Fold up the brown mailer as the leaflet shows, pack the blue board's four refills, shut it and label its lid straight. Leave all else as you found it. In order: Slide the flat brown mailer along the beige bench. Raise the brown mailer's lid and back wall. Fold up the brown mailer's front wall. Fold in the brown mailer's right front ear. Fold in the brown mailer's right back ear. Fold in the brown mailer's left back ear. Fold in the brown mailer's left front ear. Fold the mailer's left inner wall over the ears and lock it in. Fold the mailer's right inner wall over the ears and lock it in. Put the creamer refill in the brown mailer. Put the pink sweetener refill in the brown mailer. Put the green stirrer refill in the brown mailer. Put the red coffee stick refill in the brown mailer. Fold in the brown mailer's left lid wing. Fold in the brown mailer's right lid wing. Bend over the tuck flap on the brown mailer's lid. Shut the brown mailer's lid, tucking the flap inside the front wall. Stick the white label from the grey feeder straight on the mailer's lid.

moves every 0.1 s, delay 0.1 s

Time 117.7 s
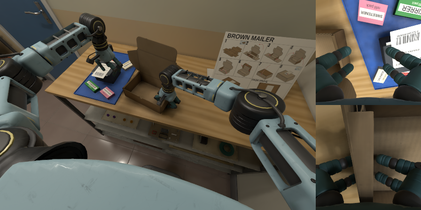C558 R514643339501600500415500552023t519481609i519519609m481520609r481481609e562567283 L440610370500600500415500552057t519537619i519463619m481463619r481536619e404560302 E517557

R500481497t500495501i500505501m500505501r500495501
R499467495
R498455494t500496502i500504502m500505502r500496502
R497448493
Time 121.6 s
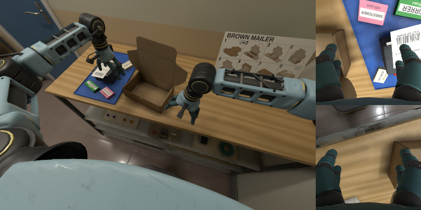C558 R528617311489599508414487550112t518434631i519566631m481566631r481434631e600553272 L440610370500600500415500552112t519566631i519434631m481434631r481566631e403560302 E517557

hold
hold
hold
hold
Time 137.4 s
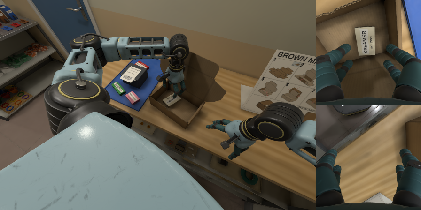C558 R565618282493599512451486586112t518434631i519566631m481566631r481434631e610553212 L518615345500600500449500586065t519541631i519459631m481459631r481540631e441562339 E547557

L447496499500542500500r500501500
L445499499500544501500
L445500499500544501500t500501500i500499500
L445500499500545501500
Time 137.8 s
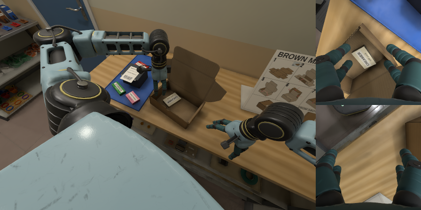C558 R565618282493599512451487586112t518434631i519566631m481566631r481434631e611553212 L500613345501600501497499600066t519541631i519459631m481459631r481541631e425553331 E547557

L446499499500545501500
L446500499500544501500e470473461
L449503499500542501500e476478463
L458511499500535501500e484485472
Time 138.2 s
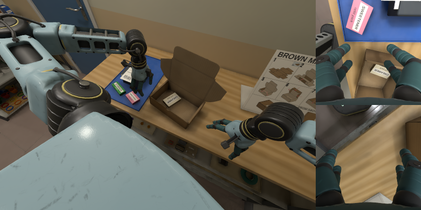C558 R566618282493599512451486586112t518434631i519566631m481566631r481434631e611553212 L480613345500600500550499586067t519542631i519459631m481459631r481541631e411541317 E547557

L468518499500526501500
L481521499500516501500
L491520499
L498513499
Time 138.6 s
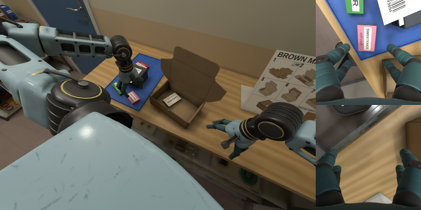C558 R566618283493599512451487586112t518434631i519566631m481566631r481434631e611553212 L468619345500600500577500563067t519542631i519459631m481459631r481541631e407536309 E547557

hold
L500500498500500500500
hold
hold
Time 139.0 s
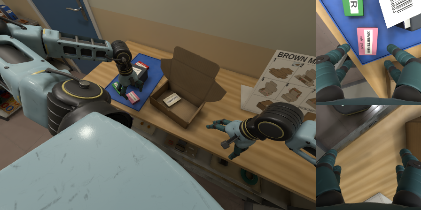C558 R566618282493599512451487586112t518434631i519566631m481566631r481434631e611553212 L467622345500600500579500562067t519542631i519459631m481459631r481541631e407536310 E547557

L500508498
L500516498t500499500i500501500m500502500r500498500
L500523497m500501500r500499500
L499524497
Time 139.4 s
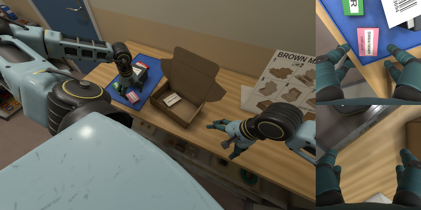C558 R566618283493599512451487586112t518434631i519566631m481566631r481434631e611553212 L467625345500600500579500562067t519542631i519459631m481459631r481541631e407537311 E547557

L499523497t500496500i500506500m500507500r500494500
L500519498i500503500m500503500r500497500
L500516498t500496500i500505500m500506500r500495500
L500514499t500499500i500501500m500499500r500501500
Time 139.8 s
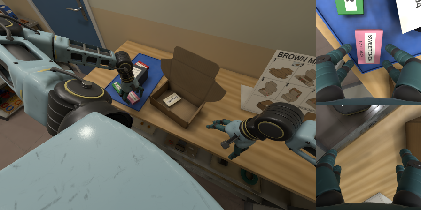C558 R566618282493599512451487586112t518434631i519566631m481566631r481434631e611553212 L467633345500600499579501562060t519538631i519462631m481463631r481537631e409539314 E547557

Lr500501500
L500504498i500499500m500498500
L500500498
Lt500495500i500505500m500505500r500495500
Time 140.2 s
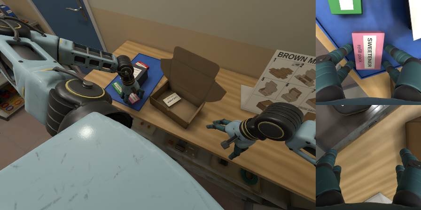C558 R566618282493599512451487586112t518434631i519566631m481566631r481434631e611553212 L467637345500600500579501562058t519537631i519463631m481465631r481537631e410540316 E547557

Li500505500
Lt500495500i500505500m500505500r500495500
Lt500495500i500505500m500505500r500495500
Lt500495500i500505500m500500501r500495500
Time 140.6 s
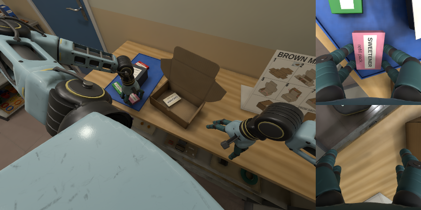C558 R566618282493599512451487586112t518434631i519566631m481566631r481434631e611553212 L467637344500600500579500562049t519533631i519467631m481468631r481533631e410540316 E547557

Lt500499500i500502500m500502500r500498500
Lt500496500i500508499m500508499r500493499
Lt500493498i500513497m500514497r500488497
Lt500491498i500515497m500515497r500486497
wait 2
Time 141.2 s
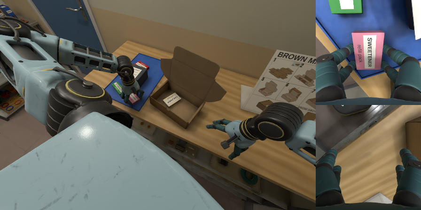C558 R566618282493599512451487586112t518434631i519566631m481566631r481434631e611553212 L467637345500600500579500562045t519530631i519469631m481470631r481531631e410540316 E547557

L500492499500499500500
L500482499
L500467499
L501456498e489491482
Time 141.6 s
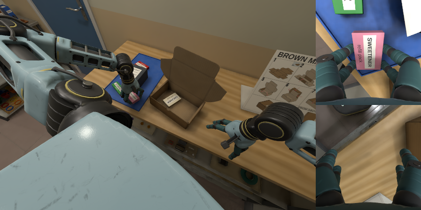C558 R566618282493599512451487586112t518434631i519566631m481566631r481434631e611553212 L467634345500600500578500562045t519530631i519469631m481470631r481531631e410539315 E547557

L505451497
L513453495500499500500
L528465491500498500500
L543478486500497500500
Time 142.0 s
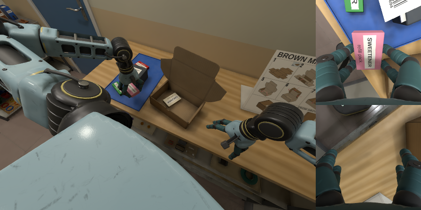C558 R566618283493599512451487586112t518434631i519566631m481566631r481434631e611553212 L470617344500600500578500563044t519530631i519469631m481470631r481531631e407536309 E547557

L556489483500496500500
L563495480500495500500
L567499479500494500500
L568500478500494499500
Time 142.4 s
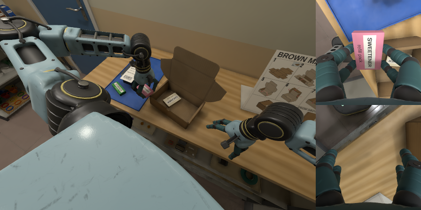C558 R566618282493599512451487586112t518434631i519566631m481566631r481434631e611553212 L490613338499600500574501567044t519530631i519469631m481470631r481531631e414544321 E547557

L568499478500495499500
L567499478500495499500e567538532
L567499478500495499500e571531525
L565501479500495499500
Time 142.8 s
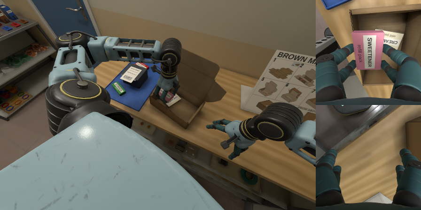C558 R565618282494599512451487586112t518434631i519566631m481566631r481434631e610554212 L514614331499600500570501572044t519530631i519469631m481470631r481531631e435560336 E547557

L558505481500495499500
L547509484500496499500
L530512489
L515513494
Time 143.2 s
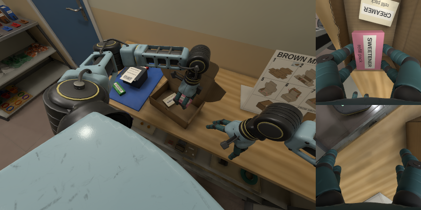C558 R565618282493599512451487586112t518434631i519566631m481566631r481434631e610553212 L534616325499600499565501576044t519530631i519469631m481470631r481531631e458568341 E547557

L505509497
hold
hold
hold
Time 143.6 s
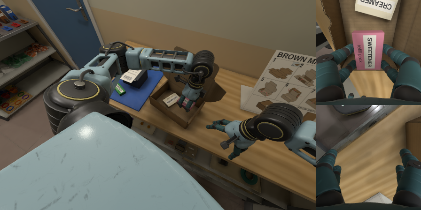C558 R565618282493599512451487586112t518434631i519566631m481566631r481434631e610553212 L536619324500600499565500576044t519530631i519469631m481470631r481531631e462570341 E547557

hold
hold
L499500500
hold
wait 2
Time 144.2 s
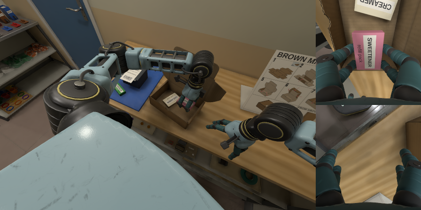C558 R565618282493599512451487586112t518434631i519566631m481566631r481434631e610553212 L536619325500600500565500576044t519530631i519469631m481470631r481531631e462570341 E547557

L500510499
L500522499
L500533499
L499536499
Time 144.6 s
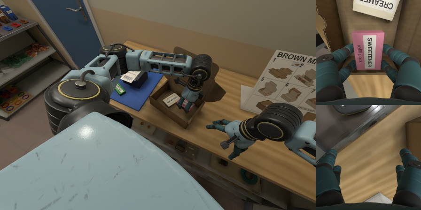C558 R565618282493599512451486586112t518434631i519566631m481566631r481434631e610553212 L536624325500600499565500576044t519530631i519469631m481470631r481531631e462571340 E547557

L499532499
L499526499
L499519498
L500514499t500494499i500510498m500510498r500491498
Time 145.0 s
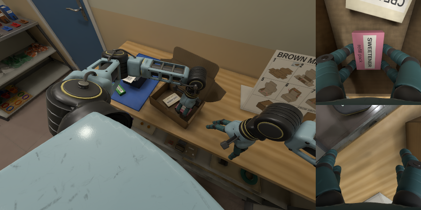C558 R565618282493599512451487586112t518434631i519566631m481566631r481434631e610553212 L536635325500600499565501576044t519530631i519469631m481470631r481531631e461575339 E547557

L500508499t500498500i500503500m500503500r500497500
L499504499t500501500i500499500m500499500r500501500
Lt500503500i500497500m500497500r500503500
Lt500505500i500495500m500495500r500505500
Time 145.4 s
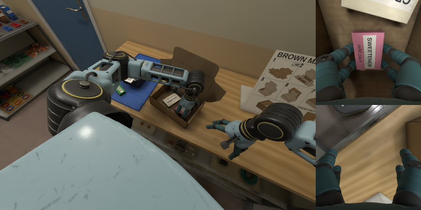C558 R565618282493599512451487586112t518434631i519566631m481566631r481434631e610553212 L536638325500600499565500576048t519532631i519468631m481469631r481532631e461577338 E547557

L500499499t500506500i500494500m500493500r500506500
Li500496500m500495500r500504500
Lt500502500r500502500
hold
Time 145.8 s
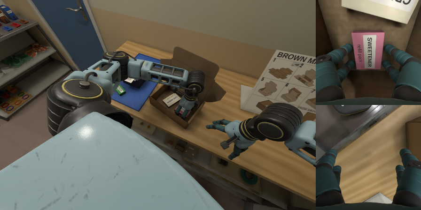C558 R565618282493599512451487586112t518434631i519566631m481566631r481434631e610553212 L536638325500600500565500576059t519538631i519463631m481463631r481538631e461577338 E547557

hold
L499491499
L499481499
L500465499
L499454499500499500500t500503500i500496500m500497500r500503500
L493449502500497500500
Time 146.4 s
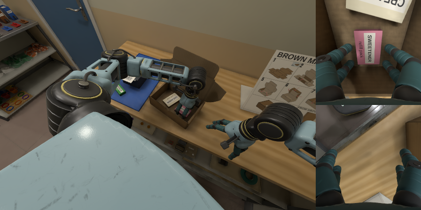C558 R565618282493599512451487586112t518434631i519566631m481566631r481434631e610553212 L536632325500600500565500576059t519538631i519463631m481462631r481538631e461575339 E547557

L483453506500493501500t500505500i500494500m500494500r500505500
L467465513500486501500t500505500i500495500m500495500r500505500
L452478519500480501500t500505500i500495500m500494500r500506500
L440490525500474501500t500506500i500494500m500494500r500506500
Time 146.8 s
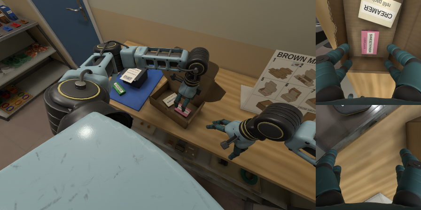C558 R565618282493599512451486586112t518434631i519566631m481566631r481434631e610553212 L531616327500600500559500581069t519543631i519457631m481458631r481542631e456568341 E547557

L433497528500472501500t500505500i500495500m500494500r500506500
L430499529500470501500t500506500i500493500m500493500r500507500
L430499529500470501500t500505500m500494500r500506500
L430499528500470501500t500507500i500493500m500493500r500507500
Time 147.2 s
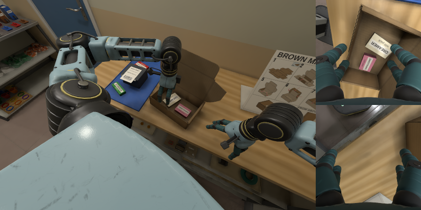C558 R565618282493599512451486586112t518434631i519566631m481566631r481434631e611553212 L509614337500600500529500596082t519549631i519451632m481451631r481549631e432558335 E547557

L430499528500470501500t500506500i500494500m500494500r500506500e451461459
L430499528500470501500t500507500i500493500m500493500r500507500
L431499529500470500500t500506500i500494500m500494500r500506500
L431499529500471501500t500506500i500493500m500493500r500507500
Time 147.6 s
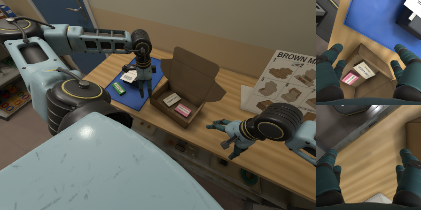C558 R566618282493599512451486586112t518434631i519566631m481566631r481434631e611553212 L484613347500600500492500600098t519557631i519443632m481443631r481557631e414543321 E547557

L431499529500471501500t500505500i500494500m500494500r500506500
L432500528500471501500t500505500i500495500m500495500r500505500
L436503526501472501500t500503500e491491480
L447511521501477501500
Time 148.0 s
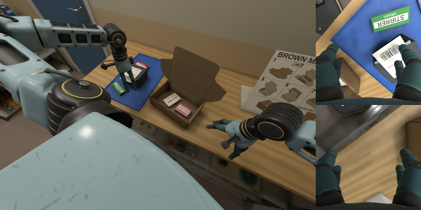C558 R566618282493599512451486586112t518434631i519566631m481566631r481434631e611553212 L459614358501600499456501590112t519565631i519436632m481435631r481565631e406534308 E547557

L460518515501483501500
L477522509501490501500
L490520503
L498513500
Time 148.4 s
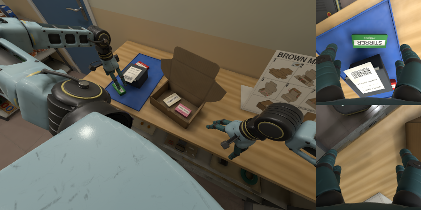C558 R566618282493599512451487586112t518434631i519566631m481566631r481434631e611553212 L443619365501600500436501577112t519566631i519434632m481434631r481566631e405534305 E547557

hold
hold
L500499498500500500500
hold
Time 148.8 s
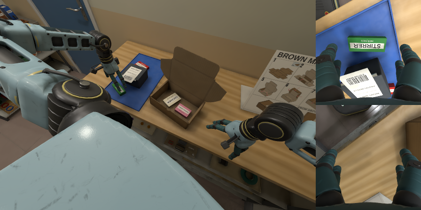C558 R566618282493599512451487586112t518434631i519566631m481566631r481434631e611553212 L443623365500600500435500576112t519566631i519434632m481434631r481566631e406534306 E547557

L500501498
L500507498
L500515497500501500500t500499500i500501500m500502500r500498500
L499521497t500495502i500507502m500507502r500493502
L499524497t500497500i500502500m500502500r500498500
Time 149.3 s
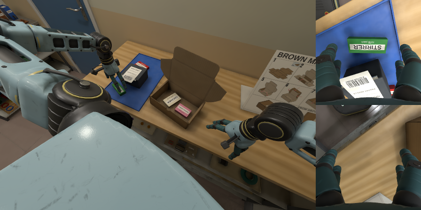C558 R566618282493599512451487586112t518434631i519566631m481566631r481434631e611553212 L442625365500600500436500577112t519566631i519435632m481434631r481565631e406535307 E547557

L499523497t500497501i500504501m500504501r500496501
L500520498t500500499i500499499m500499499r500501499
L500517498t500498501i500503501m500503501r500497501
L500514498t500501499i500498499m500498499r500502499
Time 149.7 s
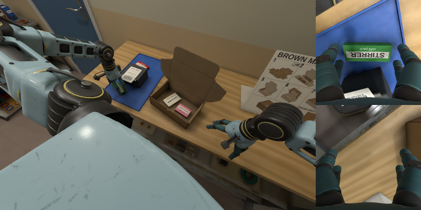C558 R566618282493599512451487586112t518434631i519566631m481566631r481434631e611553212 L442634364500600500436500577108t519562632i519439632m481439632r481561632e407537310 E547557

L500508498t500498501i500503501m500504501r500496501
L500503499t500494501i500509502m500509502r500491502
Lt500501499i500498499m500498499r500502499
Lt500499500i500501500m500501500r500499500
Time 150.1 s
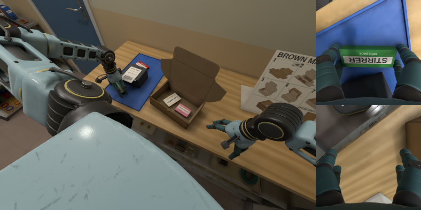C558 R566618282493599512451487586112t518434631i519566631m481566631r481434631e611553212 L442638364500600500436500577103t519560632i519441633m481441633r481559633e408538312 E547557

Lt500496501i500507502m500507502r500493502
Lt500491502i500513502m500513502r500487502
L500499499
Lr500489502
Lm500510502r500489502
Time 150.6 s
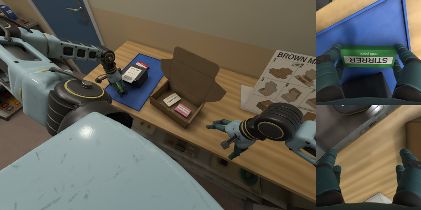C558 R566618282493599512451487586112t518434631i519566631m481566631r481434631e611553212 L442638364500600500436500577097t519557633i519444633m481444633r481557633e408538312 E547557

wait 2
Lt500498500i500504501m500505501r500495501
Lt500501500i500500501m500500499r500501500
Lt500502500i500498500m500498500r500502500
Lt500504500i500497500m500496500r500504500
Lt500503501i500497500m500497501
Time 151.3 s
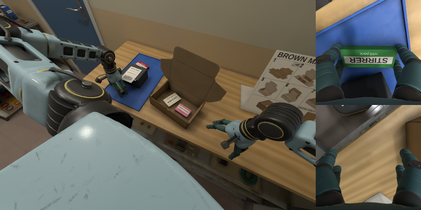C558 R566618282493599512451487586112t518434631i519566631m481566631r481434631e611553212 L442638364500600500436500577101t519559632i519442633m481442632r481559633e408538312 E547557

hold
hold
hold
L500496499
L500489499
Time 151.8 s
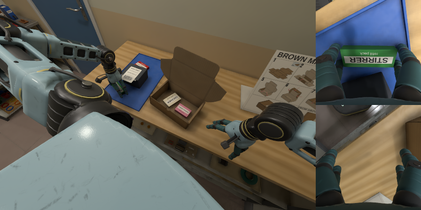C558 R566618282493599512451487586112t518434631i519566631m481566631r481434631e611553212 L442638364500600500436500577106t519561633i519440633m481440633r481561633e408538312 E547557

L500478499t500501499i500499500m500499500e495497491
L500468499t500502499i500497499m500497499r500502500
L500465498t500503498i500496498m500496498r500503499
L500470498t500503499r500504499
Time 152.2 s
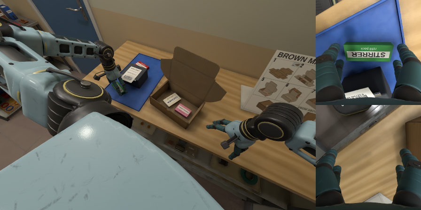C558 R566618282493599512451487586112t518434631i519566631m481566631r481434631e611553212 L442631364500600500436500577108t519562633i519438633m481438633r481562633e407536309 E547557

L500479498i500497499m500497499r500503499
L500489499
hold
Lt500501500
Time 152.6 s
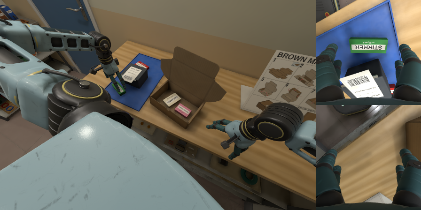C558 R566618282493599512451487586112t518434631i519566631m481566631r481434631e611553212 L442623364500600500436500577112t519565632i519435631m481435631r481565632e405534306 E547557

hold
hold
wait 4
L500507499
L500516499t500498500i500502500m500502500r500499500
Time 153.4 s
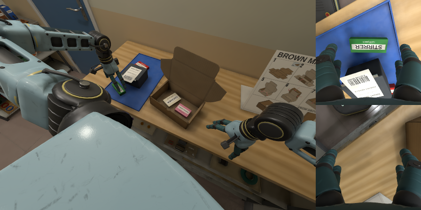C558 R566618282493599512451487586112t518434631i519566631m481566631r481434631e611553212 L442623364500600500436500577112t519566632i519434631m481434631r481565632e405534306 E547557

L499523499t500495501i500507502m500507502r500493502
L499524500t500498500i500502500m500502500r500498500
L500522499t500498500i500504501m500503501r500496501
L500519499t500500499i500499499m500499499r500501499
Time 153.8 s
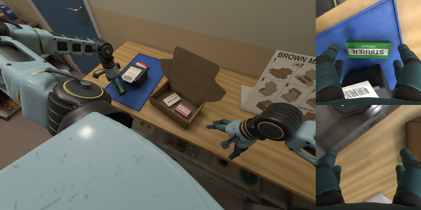C558 R566618282493599512451487586112t518434631i519566631m481566631r481434631e611553212 L442631364500600499436500577109t519563632i519438632m481438632r481562632e407536309 E547557

L500517498t500498501i500503501m500503501r500497501
L499514498t500501499i500498499m500498499r500503499
L499509498t500498501i500504501m500504501r500497501
L500503499t500494501i500509502m500509502r500491502
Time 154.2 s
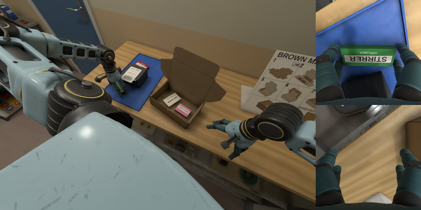C558 R566618282493599512451487586112t518434631i519566631m481566631r481434631e611553212 L442637364500600499436500577107t519562632i519439632m481438632r481562632e408538312 E547557

Lt500491502i500514503m500513503r500486503
hold
Lt500494501i500510502m500510502r500489502
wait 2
Lt500497501i500508501m500507501r500493501
Lt500499500i500503500m500502500r500498500
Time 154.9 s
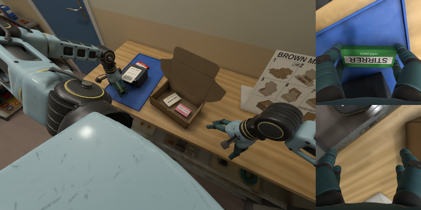C558 R566618282493599512451487586112t518434631i519566631m481566631r481434631e611553212 L442638364500600500436500577097t519557633i519444633m481443633r481557633e408538312 E547557

Lt500501500i500499500m500499500r500501500
Lt500503501i500497501m500497501r500502501
Lt500503501m500498501r500502501
hold
L500499499
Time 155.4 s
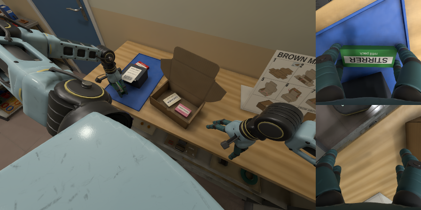C558 R566618282493599512451487586112t518434631i519566631m481566631r481434631e611553212 L442637364500600500436500577103t519560633i519441634m481441634r481559633e408538312 E547557

L500493499
L500485499
L500473499e493495487
L500465498t500502499i500497499m500497499r500502499
